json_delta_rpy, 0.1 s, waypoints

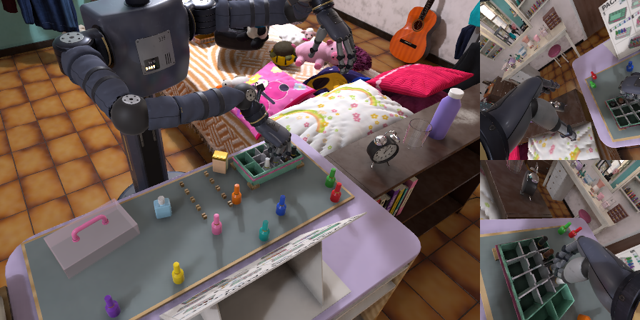R 553 121 87, 1 1 -100, 88 47 1, 6, tips 15 36 125, 24 58 126, 6 57 125, -10 43 56, -22 42 51. L 553 302 338, 0 0 -100, -100 0 0, 96, tips 15 12 123, 21 -106 124, 4 -106 125, -13 -107 122, -28 -104 102. Base. Camera 1075 -532 831, -53 51 -68, 67 74 3

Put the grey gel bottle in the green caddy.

{"right": {"position": {"x": 0.2, "y": 0.2, "z": -5.2}, "rotation": {"roll": 0.1, "pitch": -0.5, "yaw": -0.1}, "grip": 0.00, "thumb": {"thumb_x": 1.9, "thumb_y": 8.1, "thumb_z": -2.3}, "index": {"index_x": -1.5, "index_y": -6.9, "index_z": -2.3}, "middle": {"middle_x": -0.4, "middle_y": -3.2, "middle_z": -1.1}, "ring": {"ring_x": -0.3, "ring_y": -0.6, "ring_z": 0.0}, "little": {"little_x": 0.8, "little_y": -0.9, "little_z": 0.0}}, "left": {"position": {"x": 0.2, "y": -1.1, "z": 0.2}}, "base": {"forward": 0.2, "left": 0.0, "turn_left": 0.0}}
